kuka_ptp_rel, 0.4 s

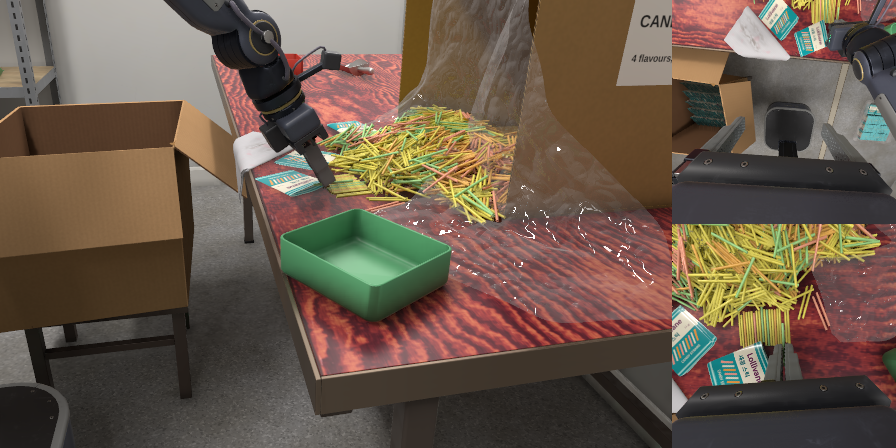R joints -17 74 -15 65 -24 17 23, 697 -58 35, 49 7 -87, 15 -99 0, 3. L joints -23 31 0 84 -19 74 30, 482 88 312, 0 0 -100, 0 -100 0, 110. Torso joints 516. Camera 510 -852 327, 23 88 -41, 97 -24 3

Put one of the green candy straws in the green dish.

R: PTP_REL {A1 -0.21, A2 -0.84, A3 0.08, A4 0.50, A5 0.04, A6 0.38, A7 -0.11}
R: GRIP(4.4)
